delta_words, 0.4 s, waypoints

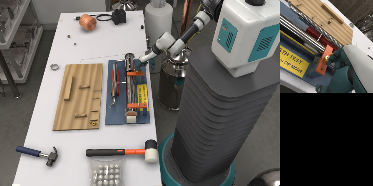R 34 1018 1062, 0 100 1, -100 0 -4, 32, tips 15 15 124, 13 82 125, 6 43 74, -10 40 66, -22 39 60. Base. Camera 1870, 0 76 66, 100 0 0

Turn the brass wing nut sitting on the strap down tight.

R left 22 near 19 tipaway 0 close 3t500500500i503493500m500500500r500500500l501500499 B500500500
